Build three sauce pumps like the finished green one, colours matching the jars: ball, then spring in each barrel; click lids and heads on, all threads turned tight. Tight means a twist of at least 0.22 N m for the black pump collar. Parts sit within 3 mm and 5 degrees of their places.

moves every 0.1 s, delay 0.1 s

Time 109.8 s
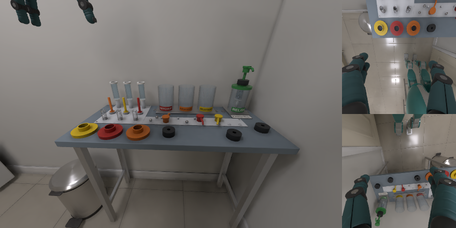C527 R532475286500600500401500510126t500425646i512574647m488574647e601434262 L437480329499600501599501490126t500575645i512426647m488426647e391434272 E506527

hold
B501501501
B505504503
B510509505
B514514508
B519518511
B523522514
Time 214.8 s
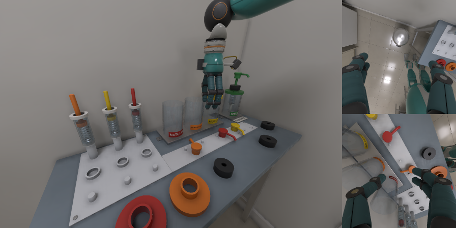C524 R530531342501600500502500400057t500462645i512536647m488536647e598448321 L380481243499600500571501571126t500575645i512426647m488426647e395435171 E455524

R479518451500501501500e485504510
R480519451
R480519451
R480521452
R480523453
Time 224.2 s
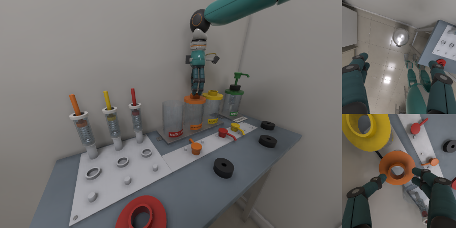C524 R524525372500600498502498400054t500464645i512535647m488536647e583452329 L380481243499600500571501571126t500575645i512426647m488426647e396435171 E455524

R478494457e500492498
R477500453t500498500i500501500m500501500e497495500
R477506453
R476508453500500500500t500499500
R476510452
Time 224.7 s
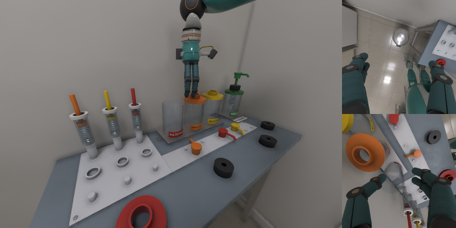C524 R513522350501600499502499400056t500463645i512536647m488536647e583448329 L380481243499600500571501571126t500575645i512426647m488426647e395435171 E455524

R477513453
R477514453
R477514454e474503508
R478515454500501500500
R478516454
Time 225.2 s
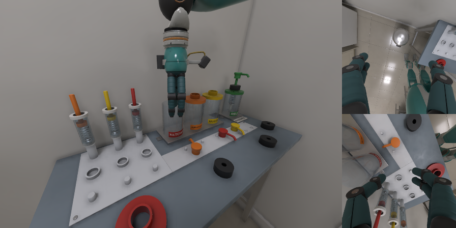C524 R501529324501600499502499400056t500463645i512536647m488536647e572451332 L380481243499600500571501571126t500575645i512426647m488426647e396435171 E455524

R479519454
R479519454
R481520454500500501500e456513503
R483523455e454515501
R485526457
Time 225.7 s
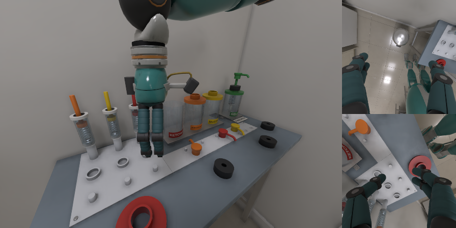C524 R490539299501600500501500400056t500463645i512536647m488536647e551457336 L380481243499600500571501571126t500575645i512426647m488426647e396435171 E455524

R487529460
R492528468
R498526477
R501520488
R501513495
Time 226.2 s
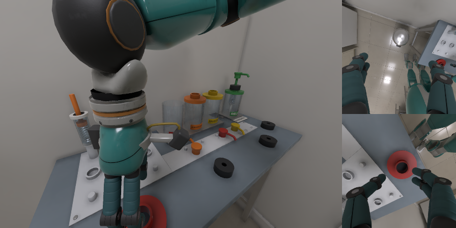C524 R484553281500600500501500400056t500463645i512536647m488536647e531469334 L380480243499600500571501571126t500575645i512426647m488426647e395435171 E455524

R500508499
R500506500
R500504500
R500502500
R500501500
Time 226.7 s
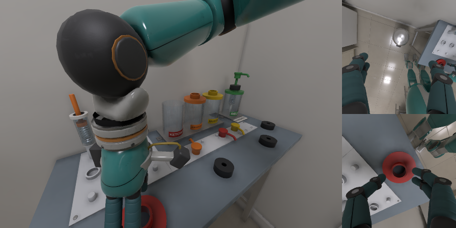C524 R485558279500600499501499400056t500463645i512536647m488536647e529472333 L380480243499600500571501571126t500575645i512426647m488426647e395435171 E455524

hold
hold
R500508500t500503500i500497500m500497500
R500515500501500500500t500509499i500493499m500493499
R500518500t500503500i500497500m500497500
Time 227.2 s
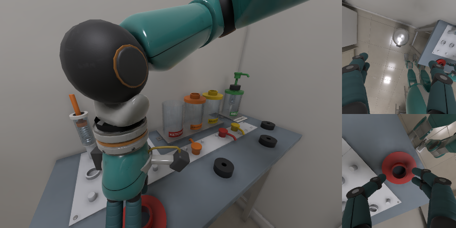C524 R485560279500600500501500400054t500464645i512535647m488535647e529473333 L380480243499600500571501571126t500575645i512426647m488426647e395435171 E455524

R500515500t500510498i500492499m500492499
R500510500t500502500i500497500m500497500
R500505500t500504500i500495500m500496500
Rt500498501i500496500m500496500
Ri500501500
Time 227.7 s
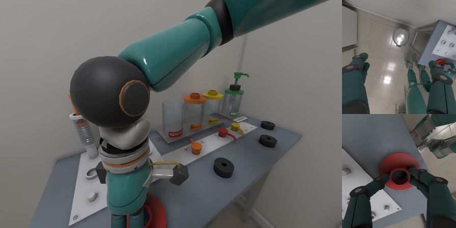C524 R484566279500600500501500400039t500471645i512528646m488528646e528478332 L380480243499600500571501571126t500575645i512426647m488426647e395435171 E455524

Rt500507499i500495499m500496499
Rt500524492i500484495m500486496
R500499500t500535484i500474491m500476492
R500495500t500536482i500471489m500472490
R500489501t500536482i500469488m500471489
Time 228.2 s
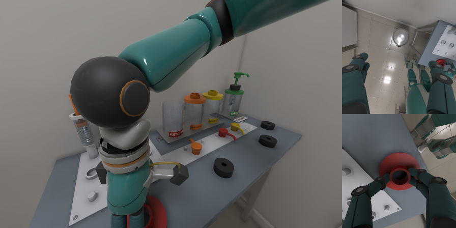C524 R485566279500600500501500400034t500475644i512527646m488526646e528478332 L380481243499600500571501571126t500575645i512426647m488426647e395435171 E455524

R498484506m500471489
R498479512t500530486i500473490m500475491
R499472522t500525490i500477493m500479494
R502467532
R505466538t500529488i500474491m500476492e534467505
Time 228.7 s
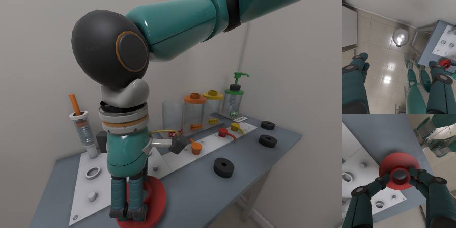C524 R484554286500600500501500400034t500475644i512527646m488526646e533470334 L380481243499600500571501571126t500575645i512426647m488426647e395435171 E455524

R507467541t500532485i500471489m500473490e536469503
R508468543t500535483i500469488m500471489
R510470544
R510470545
R512471544
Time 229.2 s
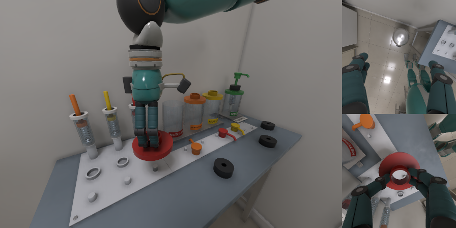C524 R488537309500600500501500400034t500475644i512526646m488526646e553456336 L380481243499600500571501571126t500575645i512426647m488426647e396435171 E455524

R512472544
R512473546
R512474547
R513476547
R513480547t500534484i500470489m500472489e511493496
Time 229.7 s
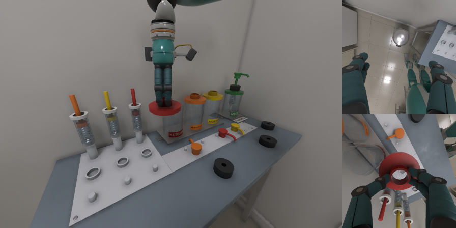C524 R495522334500600500501500400034t500475644i512526646m488526646e568450333 L380481243499600500571501571126t500575645i512426647m488426647e396435171 E455524

R513485546e507495497
R511495540e503499499
R509505530
R505511518t500529488i500474491m500476492
R502509508t500524491i500478493m500480494
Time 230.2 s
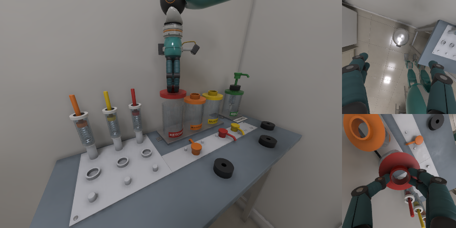C524 R501519354500600500501500400034t500475644i512526646m488526646e571449332 L380481243499600500571501571126t500575645i512426647m488426647e396435171 E455524

R500508502
R500506500
R500504499
R500503499
hold
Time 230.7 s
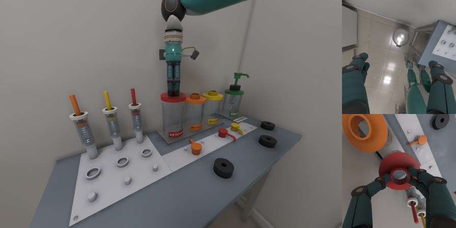C524 R501523355500600500501500400035t500474644i512526646m488526646e571450333 L380481243499600500571501571126t500575645i512426647m488426647e396435171 E455524

R500500500
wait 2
R500504504499500500500
R500508508
R499511510498500500500
R499510509
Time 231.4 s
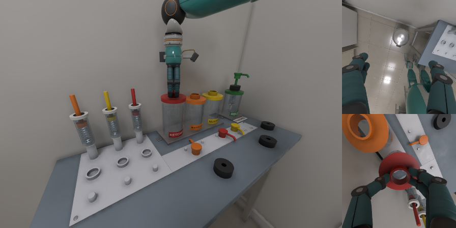C524 R501525357500600499501499400035t500474644i512526646m488526646e570451333 L380481243499600500571501571126t500575645i512426647m488426647e396435171 E455524

R500510505
R500509501
R500509500
R500509500
R500509500
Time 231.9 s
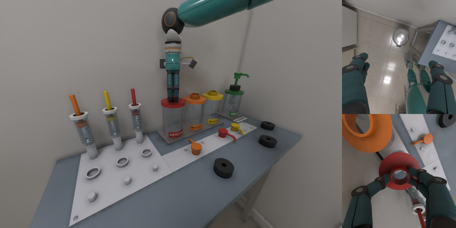C524 R500530359500600498502498400035t500474644i512526646m488526646e568454334 L380481243499600500571501571126t500575645i512426647m488426647e396435171 E455524

R500509500
R500512500t500528489i500475492m500477492
R500515500t500532486i500473490m500474491
R501515500t500536482i500470489m500472489
hold
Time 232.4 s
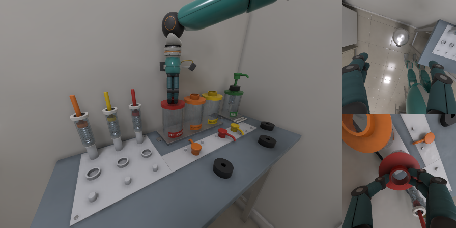C524 R500532360499600499501499400034t500475644i512526646m488525646e568455335 L380481243499600500571501571126t500575645i512426647m488426647e396436171 E455524

hold
hold
R500506500
R500500500499500499500t500527488i500477493m500478493
R500499500t500510497i500492498m500492498
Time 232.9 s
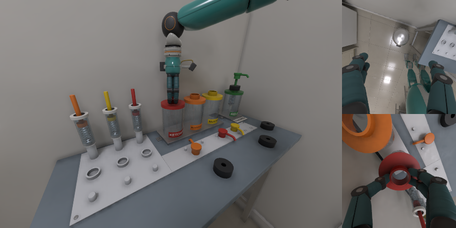C524 R500531360500600498502498400034t500475644i512526646m488525645e568455334 L380481243499600500571501571126t500575645i512426647m488426647e395436171 E455524

Rt500499500i500501500m500501500
Rt500498500i500501500m500501500
Rt500497500i500502500m500502500
Rt500497500i500503500m500503500
R500500500t500492501i500507500m500507500
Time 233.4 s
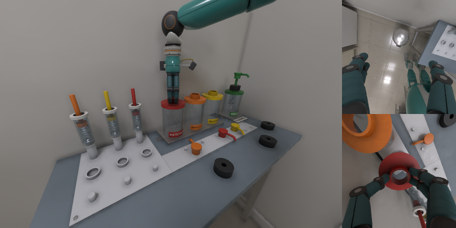C524 R500531359500600498502498400040t500471644i512529646m488528646e568455334 L380481243499600500571501571126t500575645i512426647m488426647e396435171 E455524

Rt500493501i500506500
hold
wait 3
R500499500
R500494500
R499489499
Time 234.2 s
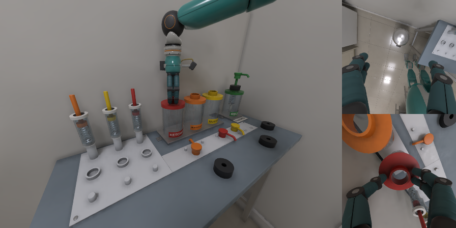C524 R501531359500600498502498400054t500464645i512535646m488535646e568454334 L380481243499600500571501571126t500575645i512426647m488426647e396435171 E455524

R496486498500501500500
R491484496500503500500
R482478491500505500500e488490500
R473473486501507500500e480489501
R464474481501508499500t500505500i500497500m500497500e473490501
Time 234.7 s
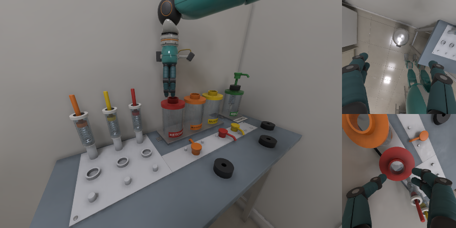C524 R496522357500600498497498400054t500464645i512535646m488535646e566451334 L380481243499600500571501571126t500575645i512426647m488426647e396435171 E455524

R459479478500508499500t500501500i500500501m500500501e467492501
R456484476500508500500t500507499i500495500m500495500e463493500
R455489474500508500500t500498500i500499500m500501500e461496498
R455494474500508500500i500501500m500501500e460498496
R454500475501508500500i500502500e458500494
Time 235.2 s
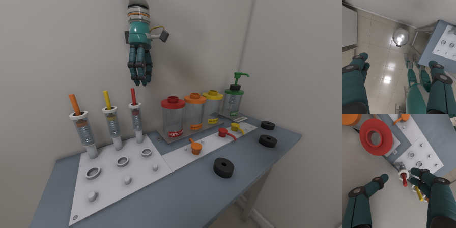C524 R475511345500600499482499402047t500468645i512532647m488532646e549447334 L380481243499600500571501571126t500575645i512426647m488426647e396435171 E455524

R455511478501509500500i500501500e457506494
R458517482500508500500e459510493
R468523489500506500500e469512493
R480524495
R490520499500501501500
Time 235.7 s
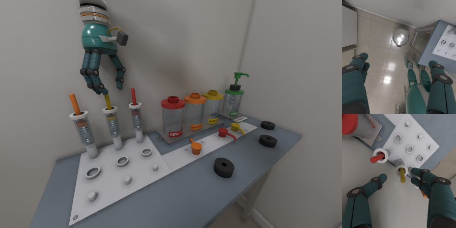C524 R453517335501600499468500405052t500465645i512534647m488534646e527450330 L380481243499600500571501571126t500575645i512426647m488426647e396435171 E455524

R496515500
R499509500
R500505500
R500503500
R500502500
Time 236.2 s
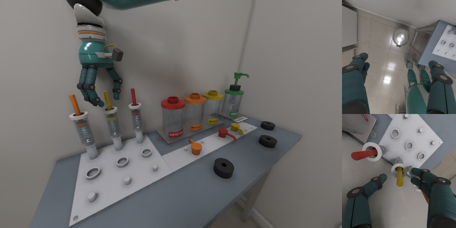C524 R450524334500600499468499405052t500465645i512534647m488534646e524454330 L380481243499600500571501571126t500575645i512426647m488426647e396435171 E455524

hold
hold
hold
R500508500501500500500t500503500i500498500m500498500
R500516501501501500500t500511498i500491499m500491499
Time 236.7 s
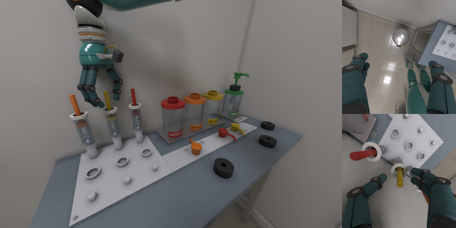C524 R450525334500600500468500405052t500465645i512534647m488534646e524455330 L380481243499600500571501571126t500575645i512426647m488426647e396435171 E455524

R501519500t500505500i500496500m500496500
R501516500t500513497i500489498m500490498
R500511500t500503501i500496500m500496500
Rt500498501i500496501m500500501
R500503500t500511498i500492499m500492499
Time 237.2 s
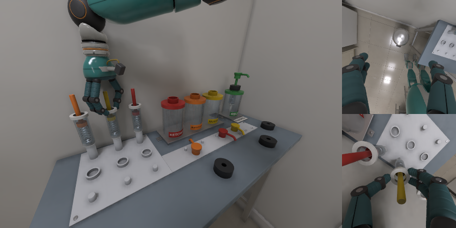C524 R450532334500600500467500406035t500474645i512526646m488527646e523459330 L380481243499600500571501571126t500575645i512426647m488426647e396435171 E455524

Rt500526489i500482494m500481494
Rt500536481i500474489m500472489
Rt500534482i500474489
R500499500t500534482i500472489m500470488
R500491500
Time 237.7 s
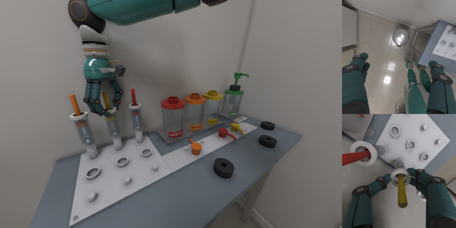C524 R450533334500600500467500406030t500477644i512524646m488526646e523459330 L380481243499600500571501571126t500575645i512426647m488426647e396435171 E455524

R500482500
R500473500e502484498
R500471500e502483498
R500474500e501486498
R501481499
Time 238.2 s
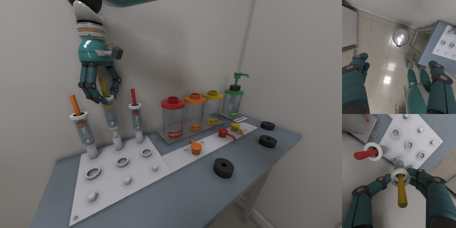C524 R450521334500600500467500406030t500477644i512523646m488526646e524453330 L380481243499600500571501571126t500575645i512426647m488426647e396435171 E455524

R505480496
R512478492
R522471493
R531466496
R539466502e539479503
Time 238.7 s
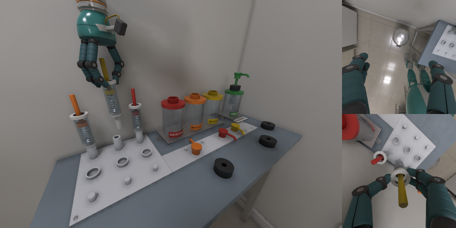C524 R457509332500600501467501406030t500477644i512523646m488526646e530447330 L380481243499600500571501571126t500575645i512426647m488426647e396435171 E455524

R544470508499500500500
R546473514
R545477517
R546479520
R546481522
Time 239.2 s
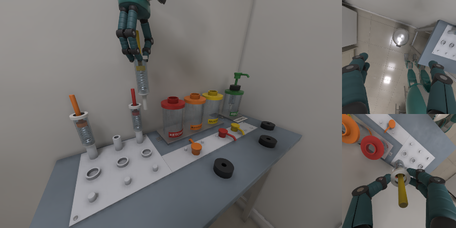C524 R481494338499600500467500406030t500477644i512523646m488526646e553440332 L380481243499600500571501571126t500575645i512426647m488426647e396435171 E455524

R547483524499500499500
R546485524e537497492
R546486526e534497491
R545487527
R545488527499500500500
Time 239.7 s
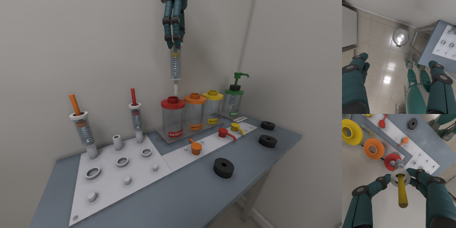C524 R506485351499600499467499406030t500477644i512523646m488526646e574438328 L380481243499600500571501571126t500575645i512426647m488426647e395435171 E455524

R545489528
R545491529
R545493530
R544496531
R543499533
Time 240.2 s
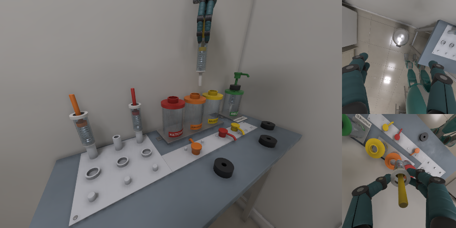C524 R530480367499600498467498406030t500477644i512523646m488526646e587440324 L380481243499600500571501571126t500575645i512426647m488426647e395435171 E455524

R540505536500500500500
R536511536e497500502
R528516533e494501504
R518517528
R509518518
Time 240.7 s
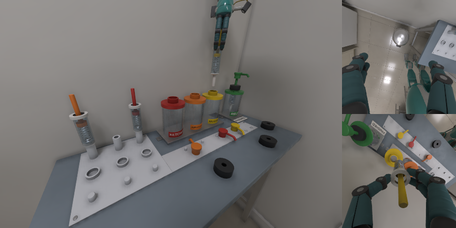C524 R548485385499600497467497406030t500477644i512523646m488526646e588442324 L380481243499600500571501571126t500575645i512426647m488426647e395435171 E455524

R504514509
R501519503
R500525501
R500525500
R500519500
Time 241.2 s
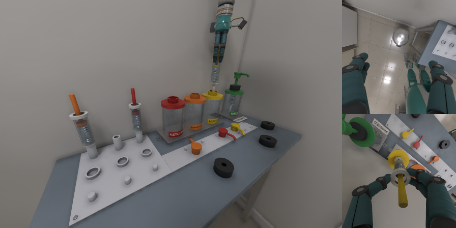C524 R550497389499600498467498406030t500477644i512523646m488526646e587445326 L380481243499600500571501571126t500575645i512426647m488426647e395435171 E455524

R500512500
R500507499
R499503500
R500502500
hold
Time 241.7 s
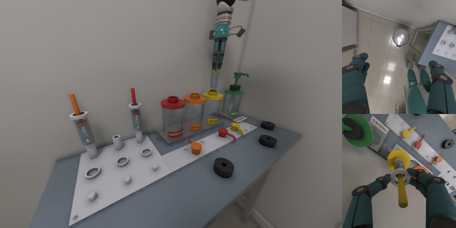C524 R550502389499600498467498406030t500477644i512523646m488526646e588446325 L380481243499600500571501571126t500575645i512426647m488426647e395435171 E455524

hold
hold
R500500500
R500503500
R500505500
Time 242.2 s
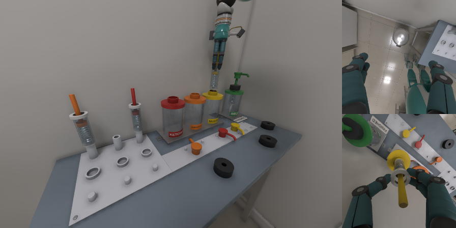C524 R550502389499600498467498406030t500477644i512523646m488526646e588446325 L380481243499600500571501571126t500575645i512426647m488426647e395435171 E455524

R501506500
R501506500
R500506500
R500505499
R500505499
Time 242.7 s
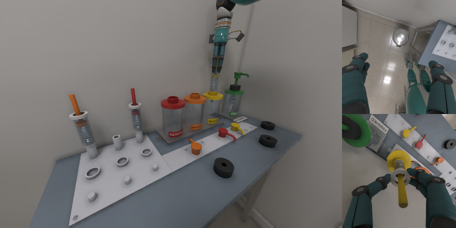C524 R550506389499600498467498406030t500477644i512523646m488526646e589447325 L380481243499600500571501571126t500575645i512426647m488426647e395435171 E455524

R500505500
R500505501
R500506500
R500506500
R500505500
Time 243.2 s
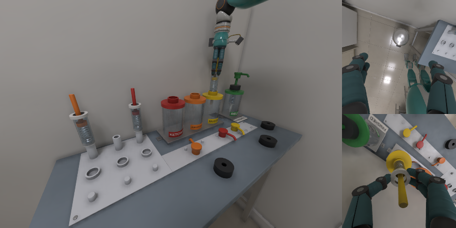C524 R550509389499600498467498406030t500477644i512523646m488526646e589448326 L380481243499600500571501571126t500575645i512426647m488426647e395435171 E455524

R500505500
R500505500
R500504500
hold
hold
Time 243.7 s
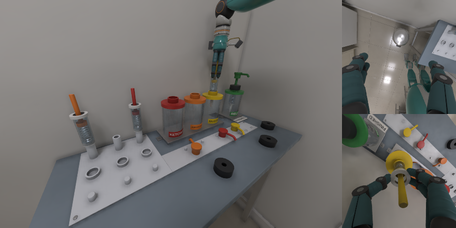C524 R550511389499600498467498406030t500477644i512523646m488526646e589448326 L380481243499600500571501571126t500575645i512426647m488426647e395435171 E455524

R500501499
R500508499
R500516500
R501522500500500501500
R501526500
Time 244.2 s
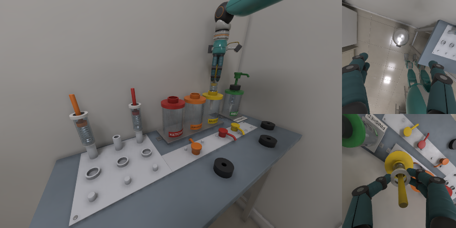C524 R550516389499600498467498406030t500477644i512523646m488526646e589449326 L380481243499600500571501571126t500575645i512426647m488426647e395435171 E455524

R501526500500500501500
R500524500
R500518500500499501500
R500511500t500526489i500478492m500476492
R501505500t500509497i500492498m500492498
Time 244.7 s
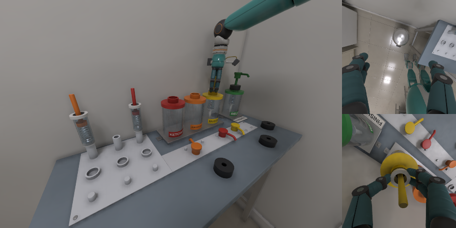C524 R551528389497600498468497405030t500477644i512524646m488526646e589452327 L380481243499600500571501571126t500575645i512426647m488426647e395435171 E455524

Rt500499500i500501500m500501500
Rt500498500i500502500m500502500
Rt500498500i500503500m500503500
Rt500497500i500504500m500504500
Rt500493501i500507501m500506500
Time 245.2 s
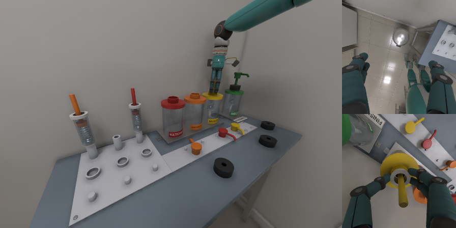C524 R551529389497600498468497405037t500474644i512527646m488529646e589453327 L380481243499600500571501571126t500575645i512426647m488426647e395435171 E455524

Rt500492502i500507501
Ri500504500m500502500
R500499500t500498500i500501500
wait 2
R500498500
R500494500
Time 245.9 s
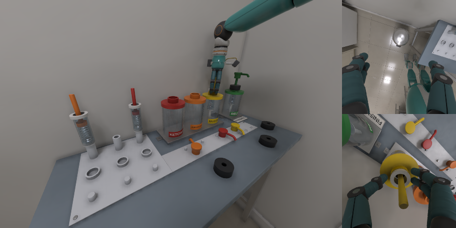C524 R551529389497600498468497405050t500466645i512533646m488533646e589453327 L380481243499600500571501571126t500575645i512426647m488426647e395435171 E455524

R499488500
R494484500e497493500
R487481498
R476476493
R467474487
